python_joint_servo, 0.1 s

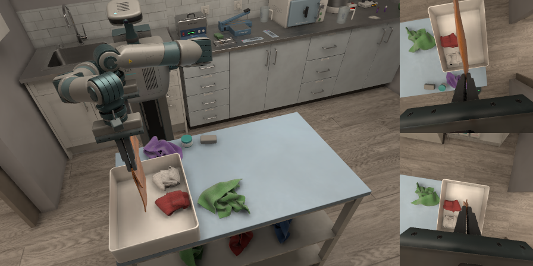R joints 109 4 -84 37 -89 103 -146, 793 -77 1183, 14 0 -99, 0 -100 0, 4. L joints 115 4 -85 76 113 -102 75, 577 -74 1183, 0 0 -100, -1 -100 0, 4. Torso joints 664. Base. Camera 1363 33 1761, -74 15 -66, 26 96 -7
right.servo_j([1.910, 0.061, -1.462, 0.644, -1.552, 1.799, -2.545])
right.gripper.move(0.004)
left.servo_j([2.004, 0.067, -1.482, 1.321, 1.966, -1.778, 1.306])
left.gripper.move(0.004)
torso.move(0.664)
base.move(0.000, 0.000, 0.000)

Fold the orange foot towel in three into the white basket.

right.servo_j([1.910, 0.062, -1.462, 0.646, -1.552, 1.798, -2.544])
right.gripper.move(0.000)
left.servo_j([2.005, 0.066, -1.482, 1.320, 1.966, -1.779, 1.306])
left.gripper.move(0.000)
